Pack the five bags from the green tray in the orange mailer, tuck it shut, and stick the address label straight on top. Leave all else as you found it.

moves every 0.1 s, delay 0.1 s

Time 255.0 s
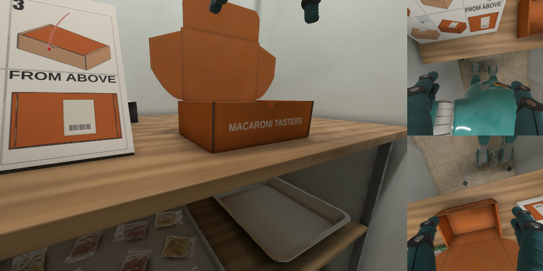C512 R523468315500600500404500473126t500425646i512574647m488574647e595426305 L459446266500600500596500526126t500575645i512426647m488426647e392419256 E484513

hold
L504502506
L509506514
L515511523
L519513530
L520513532
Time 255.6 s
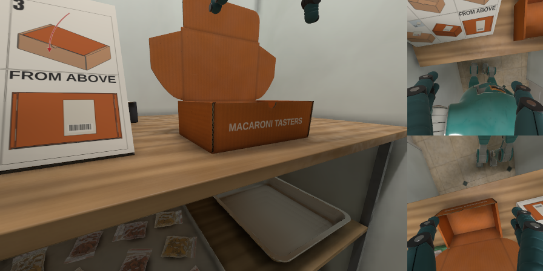C512 R523468315500600500404500473126t500425646i512574647m488574647e595426305 L464450274500600500597500526126t500575645i512426647m488426647e395420261 E484513

L519513531
L517511526
L513509520
L508506512
hold
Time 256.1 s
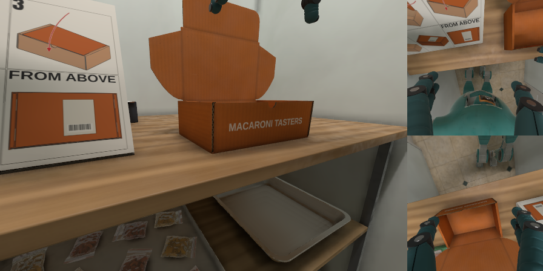C513 R523468315500600500404500473126t500425646i512574647m488574647e595426305 L473456288500600500597500526126t500575645i512426647m488426647e404423271 E484513

hold
hold
hold
R500499500 L500499500
R500495500e499504506 L500494500e501499502
R500487499e497505511 L500487499e503497506
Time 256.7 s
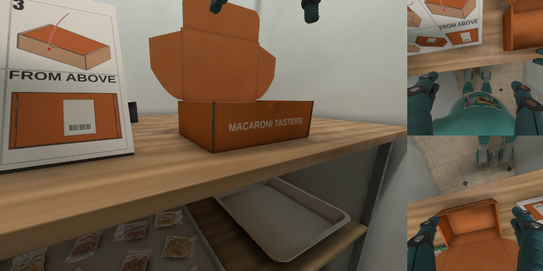C512 R523467315499600500404500473126t500425646i512574647m488574647e595426305 L473456288500600500597500526126t500575645i512426647m488426647e405423272 E484513

R500480499e496500511 L500480499e504493507
R500475500501500500500e494495509 L500475500501500500500e506488506
R500472499e494492508 L500472500e506485503
R500474499e495490505 L500474499e506483502
R500478500e496488503 L500478499500500501500e504483500
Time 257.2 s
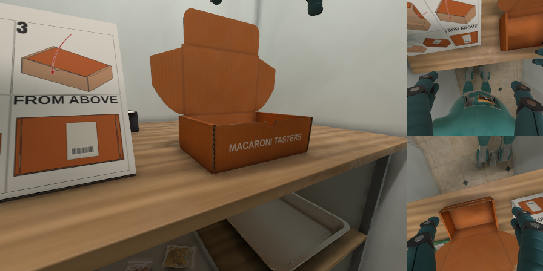C512 R523465313499600501404500473126t500425646i512574647m488574647e592435309 L474453287500600501597499526126t500575645i512426647m488426647e408427273 E484513

R500480500500500500500e497487502 L500480500e503483499
R500479500e497487501 L500479500e502483498
R500480500e496488501 L500480500e502484498
R499484500e496491501 L500483501e502486498
R500490501499500500500e496495502 L500489502e500489497
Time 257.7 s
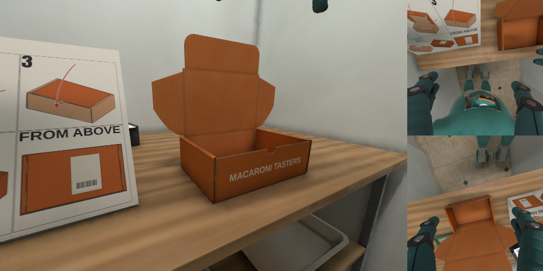C512 R524466312499600501404500473126t500425646i512574647m488574647e591441308 L474454285500600501596500526126t500575645i512426647m488426647e410431271 E484513

R500498502e497501502 L499497502499500499500e498494498
Re498503502 L500501502
hold
hold
hold
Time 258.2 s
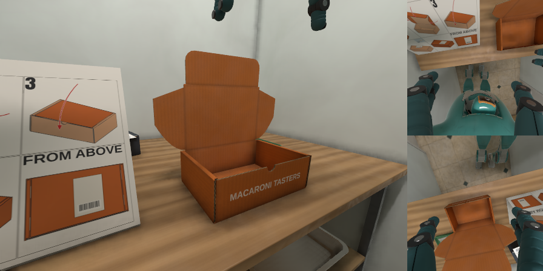C512 R524471312500600500404499473126t500425646i512574647m488574647e590448309 L474459285501600500596500526126t500575645i512426647m488426647e409436270 E484513

R500499499500500500500 L500499499
B499498502
B498495506
B497491512
R501499500 B495487517
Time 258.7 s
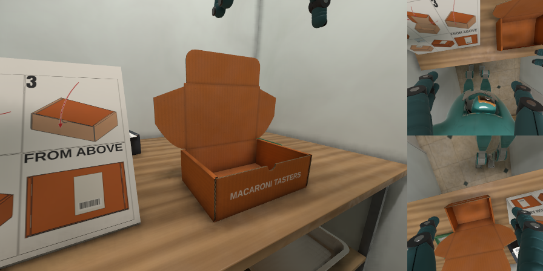C513 R524470311499600500404500473126t500425646i512574647m488574647e590447309 L474459285501600501597499526126t500575645i512426647m488426647e410435269 E484513

B494483522
B492479527
B491476531
B490473535
B490470539
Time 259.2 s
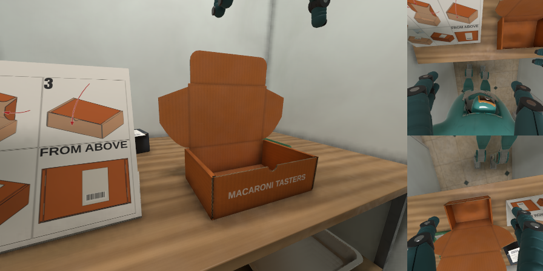C512 R524470312500600500404500473126t500425646i512574647m488574647e590447309 L474459285501600501597499526126t500575645i512426647m488426647e410435270 E484513

B489468542
B488466544
B487464546
B487463549
B487462550
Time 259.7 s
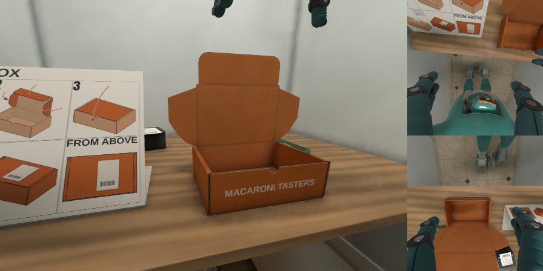C512 R524470312500600500404500473126t500425646i512574647m488574647e590447309 L474459285501600501597499526126t500575645i512426647m488426647e410435270 E484513

B487461550
B487461549
B487462549
B487463548
B488465546
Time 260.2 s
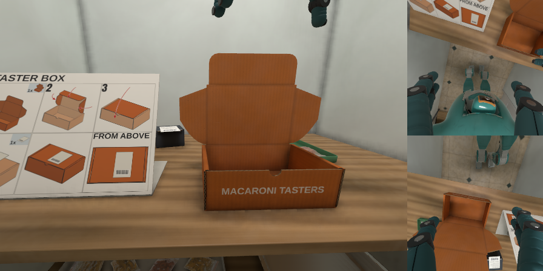C512 R524470312499600500404499473126t500425646i512574647m488574647e590447309 L474458285501600501597499526126t500575645i512426647m488426647e409435270 E484513

B488467543
B489469540
B490472537
B491474534
L499500500 B492478529
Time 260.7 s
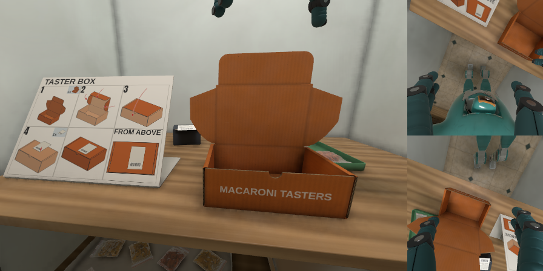C512 R524470312499600500404499473126t500425646i512574647m488574647e590447310 L474458285500600501597499526126t500575645i512426647m488426647e410435269 E484513

B493481524
B494485520
B496489515
B497493510
hold
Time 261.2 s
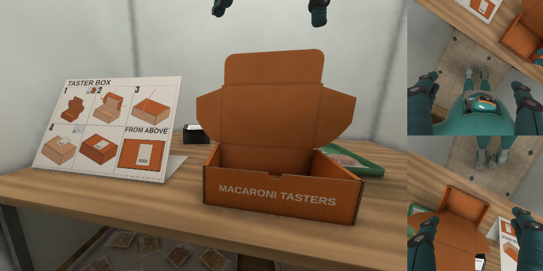C512 R524470312499600500404499473126t500425646i512574647m488574647e590447309 L474458285500600501597499526126t500575645i512426647m488426647e409435270 E484513

hold
hold
hold
hold
E499500
